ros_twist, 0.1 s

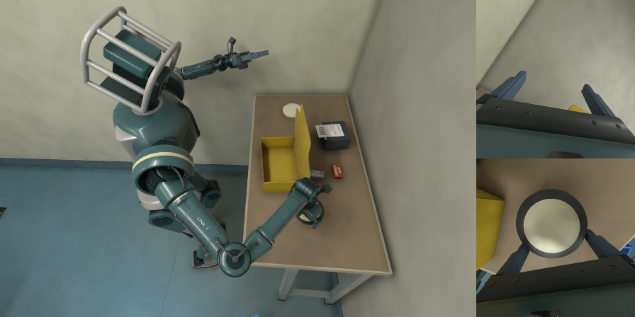R 485 -324 62, 9 5 -99, 44 -90 0, 109. L 490 309 350, 84 -44 31, -54 -73 42, 110. Base. Camera 225 -693 965, 7 60 -79, 98 -20 -7

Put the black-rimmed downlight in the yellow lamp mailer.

right_twist: {linear: {x: -0.174, y: 0.097, z: 0.065}, angular: {x: 0.44, y: -0.05, z: -0.26}}
right_gripper: {position: 0.102}
left_twist: {linear: {x: 0.034, y: -0.079, z: -0.218}, angular: {x: 0.33, y: 0.29, z: 0.47}}
left_gripper: {position: 0.110}
cmd_vel: {linear: {x: 0.000, y: 0.000}, angular: {z: 0.00}}
